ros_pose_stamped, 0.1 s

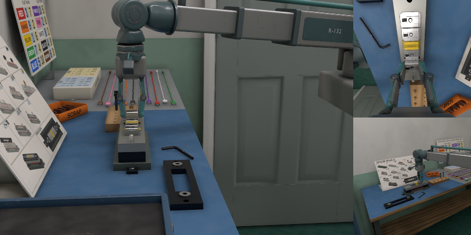R 758 252 942, 0 0 -100, 100 0 0, 30. Base. Camera 743 1370 1217, -8 -96 -25, -100 8 0
pose: {position: {x: 0.7584, y: 0.2517, z: 0.9416}, orientation: {x: 0.707, y: 0.707, z: -0.001, w: 0.001}}
gripper: {position: 0.0296}
base: {forward: 0.0000, left: 0.0000, turn_left: 0.000}

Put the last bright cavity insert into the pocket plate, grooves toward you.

pose: {position: {x: 0.7584, y: 0.2517, z: 0.9329}, orientation: {x: 0.707, y: 0.707, z: -0.001, w: 0.001}}
gripper: {position: 0.0003}
